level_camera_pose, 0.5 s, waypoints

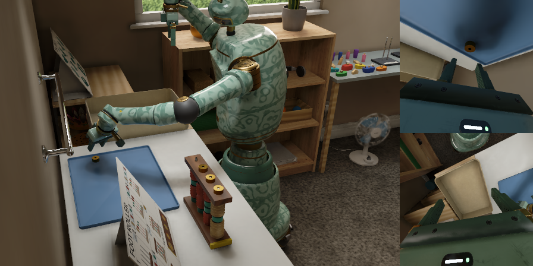R -119 522 1849, -1 100 0, 16 1 -99, 110. L -407 857 1488, -42 82 40, -70 -1 -71, 45. Base. Camera 933, 0 47 88, 100 -1 0
R470630712499600500516501401110 L398714622458582540430499429045 B500500500

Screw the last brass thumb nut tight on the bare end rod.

L396727623456581540433500426045
